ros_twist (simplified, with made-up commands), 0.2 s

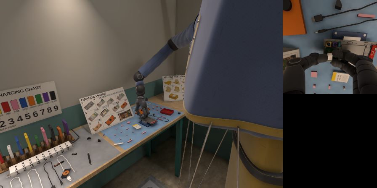R 544 -487 39, 0 0 -100, -88 47 0, 9, tips 0 -17 158, 15 15 160, -15 15 160. Base. Camera 155 648 676, 30 -89 -33, -95 -30 -5

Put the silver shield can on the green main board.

twist: {linear: {x: 0.002, y: 0.001, z: -0.006}, angular: {x: 0.00, y: 0.00, z: 0.00}}
gripper: {position: 0.000}
thumb: {thumb_x: 0.000, thumb_y: 0.000, thumb_z: 0.000}
index: {index_x: 0.000, index_y: 0.000, index_z: 0.000}
middle: {middle_x: 0.000, middle_y: 0.000, middle_z: 0.000}
cmd_vel: {linear: {x: 0.000, y: 0.000}, angular: {z: 0.00}}
